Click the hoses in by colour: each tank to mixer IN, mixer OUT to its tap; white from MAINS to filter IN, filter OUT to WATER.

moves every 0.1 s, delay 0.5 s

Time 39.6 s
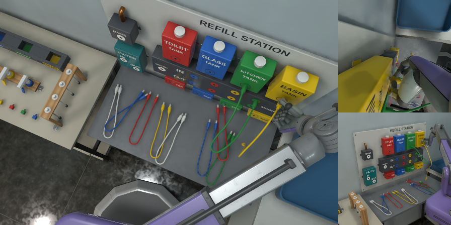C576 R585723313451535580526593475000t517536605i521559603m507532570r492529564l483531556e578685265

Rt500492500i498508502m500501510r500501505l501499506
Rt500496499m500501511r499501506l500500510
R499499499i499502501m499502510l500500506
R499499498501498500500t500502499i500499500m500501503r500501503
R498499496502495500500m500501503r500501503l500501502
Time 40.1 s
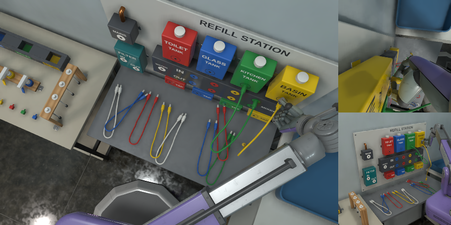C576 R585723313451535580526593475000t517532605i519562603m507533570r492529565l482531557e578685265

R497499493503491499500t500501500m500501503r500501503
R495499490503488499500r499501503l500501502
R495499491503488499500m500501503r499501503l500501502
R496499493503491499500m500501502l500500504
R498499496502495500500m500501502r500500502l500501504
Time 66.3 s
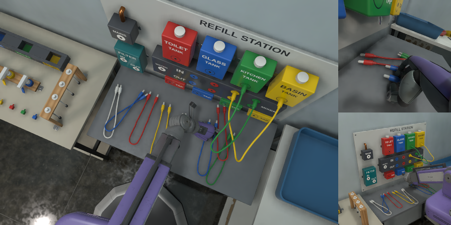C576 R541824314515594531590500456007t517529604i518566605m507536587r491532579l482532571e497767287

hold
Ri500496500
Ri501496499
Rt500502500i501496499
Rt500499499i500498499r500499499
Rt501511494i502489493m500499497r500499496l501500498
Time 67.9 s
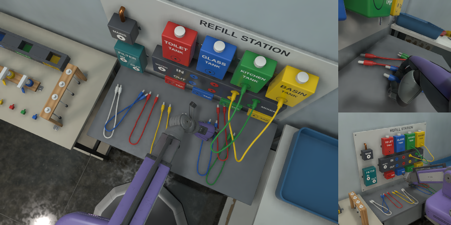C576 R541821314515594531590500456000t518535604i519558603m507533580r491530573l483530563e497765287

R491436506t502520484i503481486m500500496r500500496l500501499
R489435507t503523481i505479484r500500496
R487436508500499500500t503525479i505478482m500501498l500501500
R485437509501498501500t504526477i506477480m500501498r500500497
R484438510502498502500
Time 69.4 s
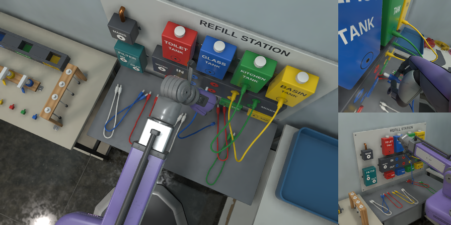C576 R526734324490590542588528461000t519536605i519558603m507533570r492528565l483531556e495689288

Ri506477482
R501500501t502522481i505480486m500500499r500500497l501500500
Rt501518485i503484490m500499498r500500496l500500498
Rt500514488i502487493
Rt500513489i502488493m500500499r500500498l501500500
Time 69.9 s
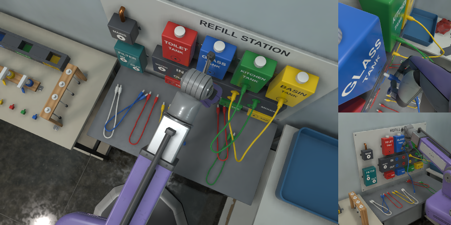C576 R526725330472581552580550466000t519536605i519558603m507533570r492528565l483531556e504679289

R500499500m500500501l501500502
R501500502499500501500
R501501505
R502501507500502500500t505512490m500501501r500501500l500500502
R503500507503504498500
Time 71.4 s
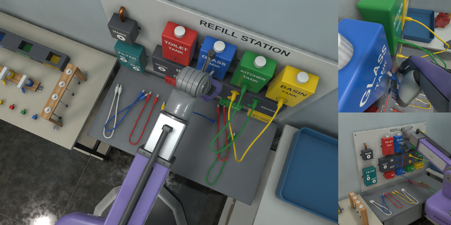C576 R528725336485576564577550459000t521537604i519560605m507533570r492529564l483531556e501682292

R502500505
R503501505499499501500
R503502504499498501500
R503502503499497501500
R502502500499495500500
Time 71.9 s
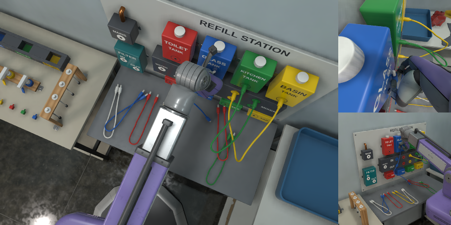C576 R529724338489575565574549455000t520537603i519560605m507533570r492529564l483531556e501681295

R500501498499494500500
R498501496499495501500
R498500495499496501500
Ri506476480
Rt501521483i505479484m500499499r500500498l501500500
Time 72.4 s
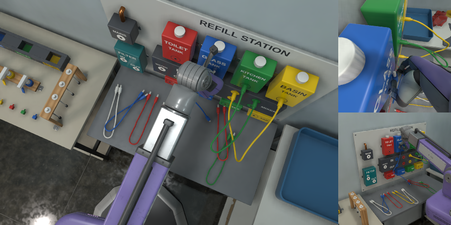C576 R529724338486575564576550458000t520537603i519560605m507533570r492529564l483531556e502682294

R500499499t500517487i504483488m500499498r500499497l501500499
Rt499513491i503487492
Rt499512491r499500499
Rm500500501l500500501
hold
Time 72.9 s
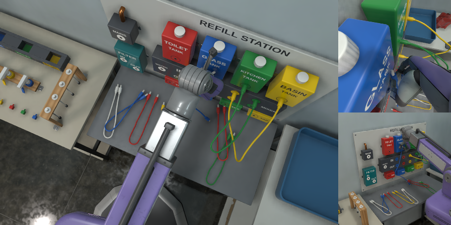C576 R528725337482576563578550461000t521537604i519560605m507533570r492529564l483531556e503682292

hold
hold
hold
hold
hold
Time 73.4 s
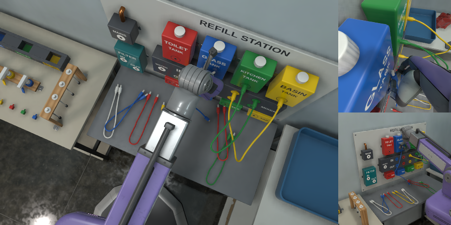C576 R528725337482576563578550461000t521536603i518560605m507532569r492529563l483531555e502682292

Rl501500502
hold
R499499497t499510494i502489494m500501500
R498499494t499508495i502491495
R495501487t499506496i502492496r500500499
R493504480498499499500t499505497i501493497
R491513474494499496500t499504497i501494497
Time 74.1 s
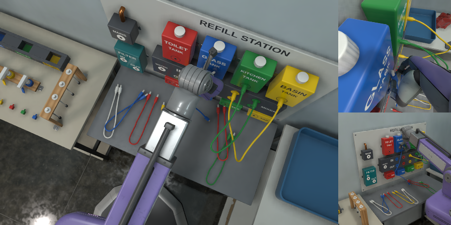C576 R528725337482576563578550461000t520536603i519560605m507532569r492529563l483531556e502682292

R492526473489499493500
R493538473486499491500
R495546474483498490500i501492496
R495550474482498491500t500505497i501492495
R495552475483498492500t500506497i501491495
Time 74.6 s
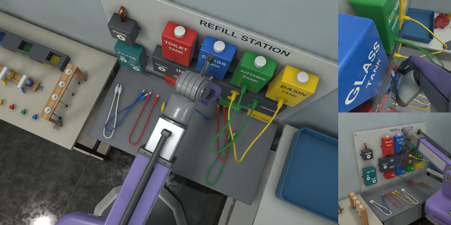C576 R526727329484578560579547460000t519536603i518561605m507532570r492529564l483531556e499684286

R495552474484498494500t500507496
R495552474484498496500i502490494
R496552475484499498500
R496552476485499499500
R497554479487498499500
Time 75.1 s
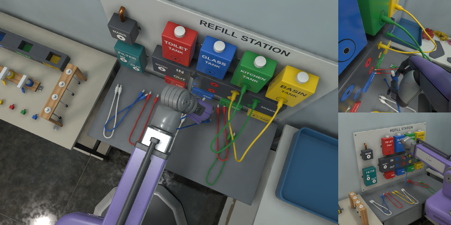C576 R523751316495593536586522454000t519536603i518560605m507532570r492529564l483531556e490702284

R499554483489496500500
R503555491491494500500
R508556500493493500500
R511555509495492500500
R513553516496492500500
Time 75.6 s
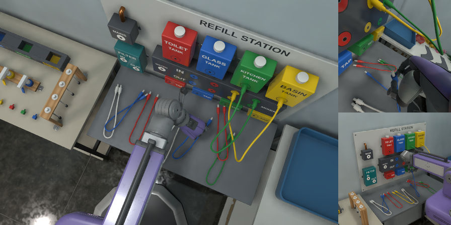C576 R521778303499599511588506453000t518536603i518560605m507532570r492529564l483531556e486725283

R513547517497493500500
R512540516498494500500
R509531513499496500500
R506521510
R504514507t500505497i502492495
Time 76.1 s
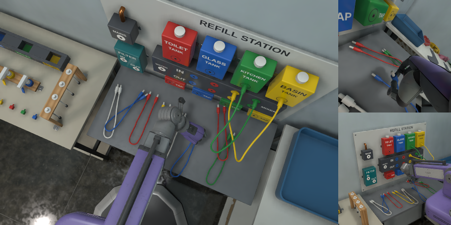C576 R525807303499600499593501464000t518536603i518560605m507532570r492529564l483531556e489748288

R502509504500500500500t500505498i501494497
R502508502504500499500t500506497
R501506501513500496500t500508495i501495500
R501505499521500494500
R500502498524500493500
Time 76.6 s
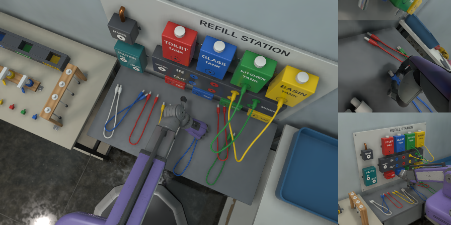C576 R529821310499600497595500469000t519535604i519559603m507532570r492529564l483531556e493761295

R500502498524500493500i501492497
R500502499523500494500
R500502499519500495500
R500502499511500498500
hold
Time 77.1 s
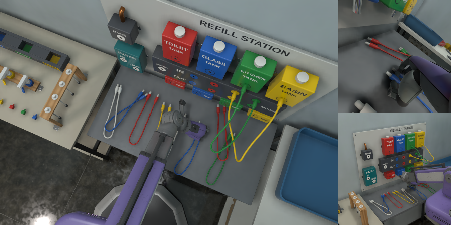C576 R530823311507598519595499469000t519535604i520559604m507533570r492529564l483531556e490764285

hold
hold
hold
hold
hold
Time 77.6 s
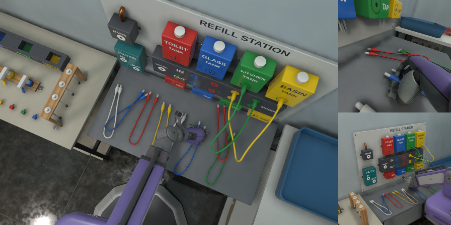C576 R530822312514589542595499470000t519535604i519560604m507532569r492529564l483531556e487767275

hold
hold
hold
hold
hold
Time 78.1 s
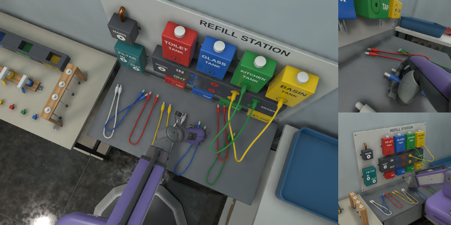C576 R530822312514589542595499470000t519535604i519560604m507532569r492529564l483531556e487767275

hold
hold
hold
hold
hold
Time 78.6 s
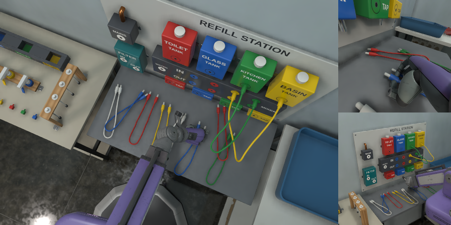C576 R530822312514589542595499469000t519536604i519560604m507532569r492529564l483531556e487767275

hold
hold
hold
hold
hold
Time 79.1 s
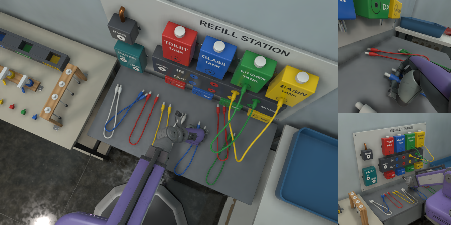C576 R530822312514589542595499469000t519536603i519560604m507532569r492529564l483531556e487767275

hold
hold
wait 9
R501502500506501499500
R501502500511501497500
R501502500514500496500
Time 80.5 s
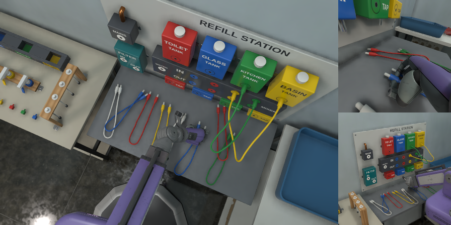C576 R530822312514589542595499469000t519536603i519560605m507532569r492529564l483531556e487767275

R500501501514499497500
hold
R500499499504500500500t500505497i501492495
Rt499505498
Rt499503499i501494497m500500501
R500500500m500500502r500501500l501500503
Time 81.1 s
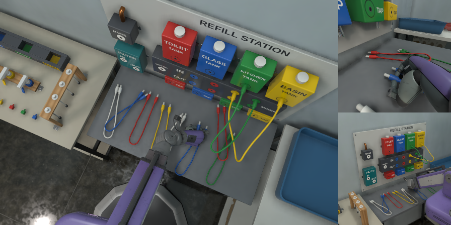C576 R530823312519581556595499469000t519536603i519560605m507532569r492529564l483531556e485771270

Rm500500503r500501501
Rm500500503l501500504
Ri501493496l500500502
Rt500505497m500500499r499500498l500500501
Rt500506496i501492495
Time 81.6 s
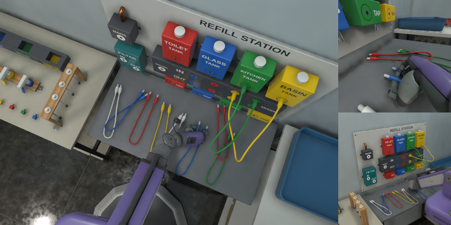C576 R530823312519579558595500469000t518535604i519560605m507532570r492529564l483531556e485771269

Rt500506497m500500498l501500500
Rt500507496i501491495
Rt501513492i503486491m500500501r500500499l501500502
Rt502520487i504480485
R500496500i505480485m500500501r500500498l500500501
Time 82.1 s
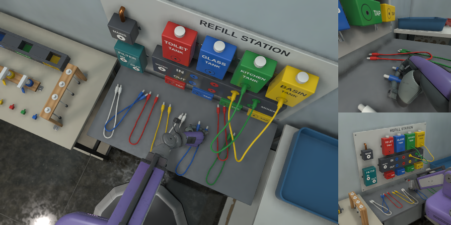C576 R530823312519579558595500469000t518535604i519560604m507532572r492529565l483531557e485771269

R501490500500500500500t503521486i505480484m500500499
R502476502497501500500t503519488i504482486m500500498l500500499
R503463504494503500500t502515492i503486491r500500497
R503451507490503502500t502514492r500500498
R502443508486503504500t502517489i504484489
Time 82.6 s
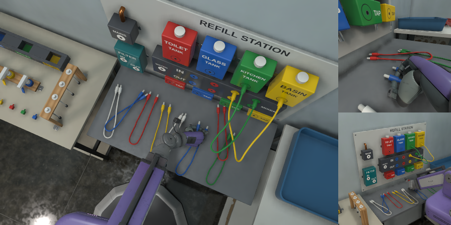C576 R530822312519579558595500469000t517535604i519558604m507532572r492529565l483531558e485771269

R500438508486502505500t502519487i504482486
R498437507489502505500t503522485i505480484
R499436506492501504500t504524482i506478481
R499435506495501504500t504526480i506476479
R499436507497501503500t504527478i506476478
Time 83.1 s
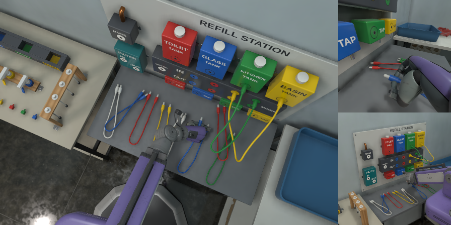C576 R531803314519587546594498466000t518535605i519558604m507532570r492529563l482530556e486752276

R498436508498501503500t504527479
R497437509500501505500
R496438510502501507500
R496440510505501511500
R495441510508502516500
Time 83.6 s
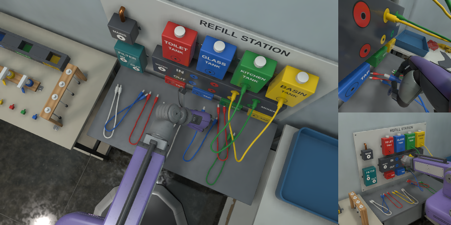C576 R529768318512594533593501464000t517536604i519558604m507532570r492529563l483530556e487723284

R496447509511502521500
R496456509512502524500
R499468511511501521500
R502478514508501515500
R505489513505500508500
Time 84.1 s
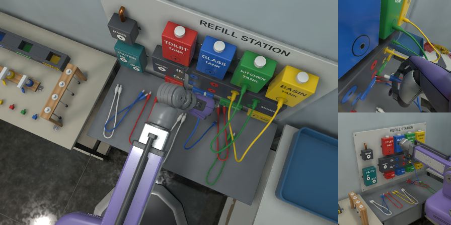C576 R526740323498592538591518462000t515536605i519558604m507532570r492529563l483530556e491695288

R505496510
R503499506
Rt507525480i506476480
Rt507522484i505479484m500500499l501501499
Rt506518488i504483488m500499498r500499498l501501498
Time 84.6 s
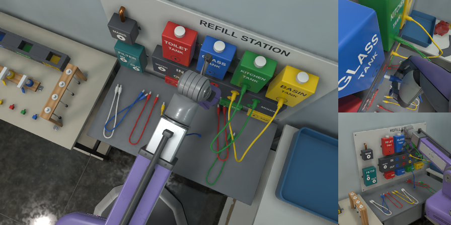C576 R525725329472581552580549466000t515536604i519558604m507532570r492529563l483530556e503680288

Rt504514491i503486491
R501500499500501500500t503513491i503487491l501500500
R501500500499503501500m500501501r499500500l501500501
R501501502498506501500
R502502504498506501500
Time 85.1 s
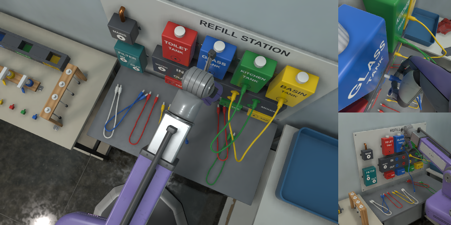C576 R526725331472580553580550467000t517536605i519559604m507532569r492529563l483531555e504680289

R502502504498505500500
R503500504i503486491r500501500l500500502
R503499505500502500500
R503498505503503499500
R502498505506505497500t502515492i503485490l501500501
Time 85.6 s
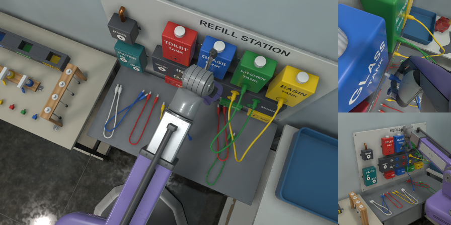C576 R526726332474581553577550461000t519536604i519559604m507532569r492528563l483531555e504680292

R502498506509508495500t503517489i504482487
R503498507509509494500t504520488i505480485
R503498510506508496500t505522485i506478482
R504499514502507498500t506524483i506476480
R505500514500506500500t506526481i507475477
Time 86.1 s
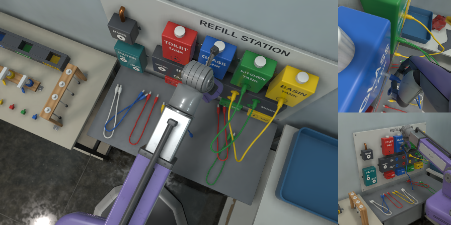C576 R527726334479580556576550457000t517536604i519559604m507532569r492529564l483531556e504680293

R504499510500505500500t504523485i505478482l501500500
R502499505500503500500t501517490i503487491
R502499504500502499500t503519487i504485488
Rt504521484i505483484
R502500503t505524480i505480480
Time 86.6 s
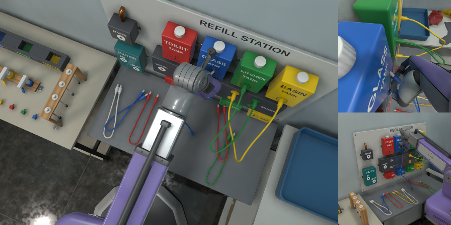C576 R529725339492576565572549451000t519541601i520550599m507532569r492529564l483531556e500682295

R503501503500499501500
R504502502500498501500t505524479l500500501
R503502500499497501500i506480479
R501502498499496501500
R499501495500495501500
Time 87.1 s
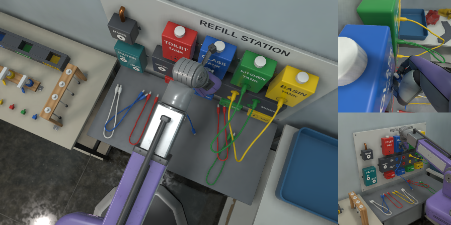C576 R529725339495576565571549449000t517543602i520551602m507532569r492529564l483531556e500682297

R498500493500495500500t505523479i505480479
R498499494500497500500t504520484i504483484r500500498l501500499
Rt504516488i504486488m500499499r500499497l501500498
Rt503512492i503489491
R500499499t502511492i502490491r499500499l501500500
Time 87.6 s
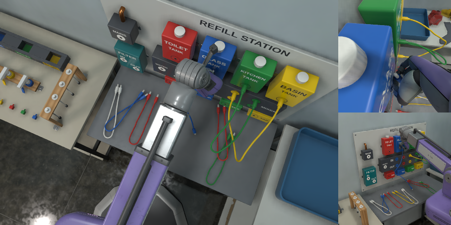C576 R529725339490576565573550453000t517543603i520551602m507532569r492529564l483531556e501682295

Rm500500501l501500502
Rt503514490i503488490m500501501r499501501
Rt503517488i503486488
Rt503518486i503485486m500501501
Rt503516488i503486488r500500499l500500501
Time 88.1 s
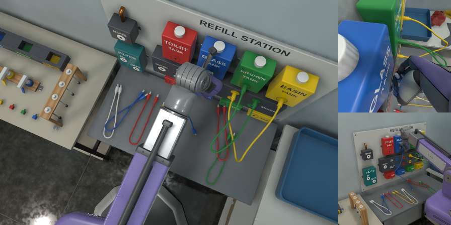C576 R529725338488576564574550455000t517543603i520551602m507532568r492528562l483531554e501682294

Rt502512492i502490492
R500499498
R498499494l501500501
R496500489
R493504481498499499500
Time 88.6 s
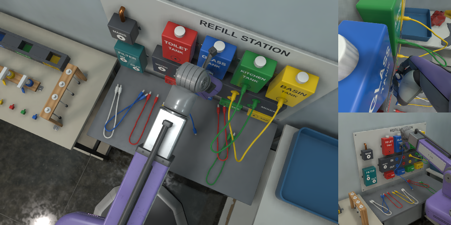C576 R529725337488576564574550455000t517543603i520551602m507532569r492529563l483531556e501682293

R491510475496499497500
R491523473491499494500
R493534474487498492500
R495544476484497491500t503513490i503489490
R495548476483497491500t503516488i503486488m500500501
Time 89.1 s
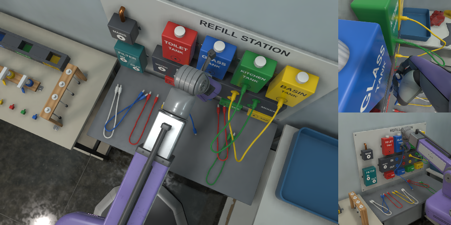C576 R527726334488576564575549455000t517543603i520551602m507532569r492529563l483531556e499683290

R496549477484497492500t504518486i504484486
R495549476485497494500t504521483i505483484
R495550476486498496500t504523480i505481481
R496550477486498497500t505525477i506480478
R496551478487498498500t505524478
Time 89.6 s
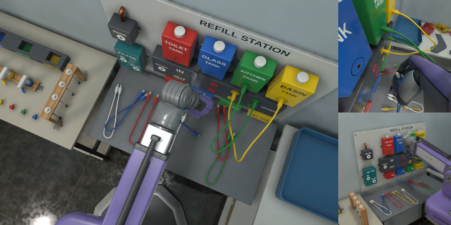C576 R524744320497589546582528450000t517543603i520551602m507532569r492529563l483531556e491697286

R497551480487497499500
R498552483489496500500t505523480i505481480
R501552489490495500500t504519485i504484485m501500500l501500500
R505552498493494500500t503515489i503487489l501500499
R508553507494493500500t502511492i502490492
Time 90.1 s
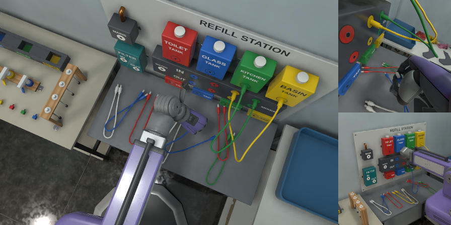C576 R522770308503597523586510449000t517543603i520551602m507532569r492529563l483531556e486719284

R512552515496492500500m499500500l501500500
R514549519496492500500l500500501
R513543520497494500500t503513491i503489491
R511537518498495500500t503516488i503486488m500500501
R508528514t502512492i502490492
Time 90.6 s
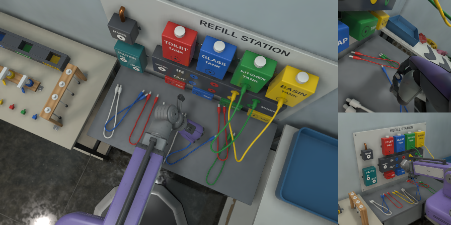C576 R523797304502600508590502456000t517543603i520551602m508532569r492529563l483531555e487741286

R505520510t503515489i503487489
R503512506t504517487i504485487l501500501
R502507503t504518486i504484486
R501502501
hold
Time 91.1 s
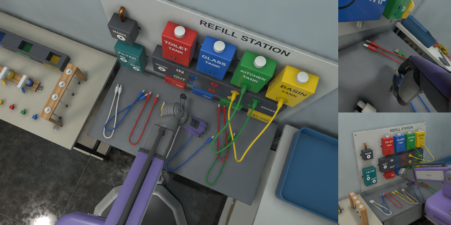C576 R529819313501600503594500466000t517543603i520551602m507532569r492529563l483531556e492759296

R500499500
hold
hold
Rt504517487i504486487m500500502r499500500l500500502
Rt502508494i501495494m500501507r499500503
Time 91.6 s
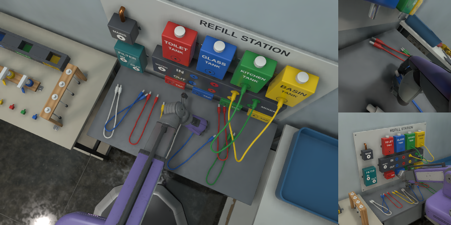C576 R529822315501600503594500466000t517543603i520551602m507532569r492529563l483531556e493763298

Rt501493500i499509501m500503514r499501509l500500508
Rt499485501i497517503m500502511r500500510l500501509
Rm500502509r500502511
Rt499488500i497510502m499502506l500501504
Rt500495500l500501506
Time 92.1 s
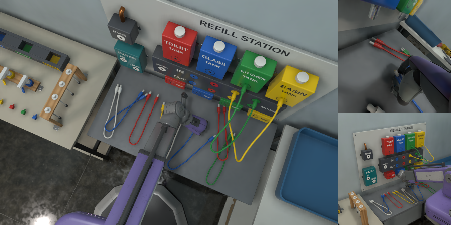C576 R529822315501600503594500466000t517543603i520551602m507532570r492529564l482531557e493763298

Rt501499500i500501500m500501503
Rm500501503
hold
R500498499m500501502
R500495499
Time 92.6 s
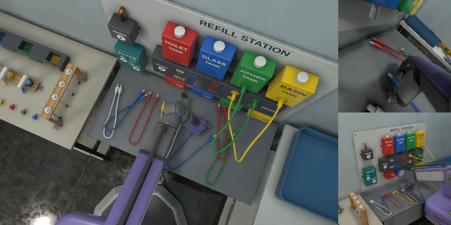C576 R529822315501600503594500466011t517526604i517568605m506535583r492531577l482532567e493763298

R500492499502500500500m500500501
R499489498506500498500
R496487496511500496500
R494488495517500494500
R493490495519500493500
R494493495516500494500
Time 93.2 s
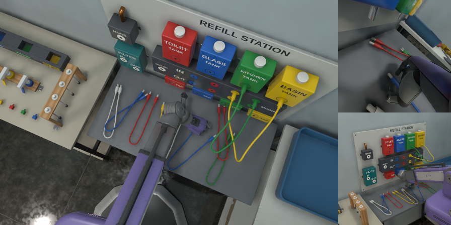C576 R529821315501600504594500466011t518527604i518568605m507537586r492531578l482532570e493761297

R496495497511500496500
hold
hold
hold
hold
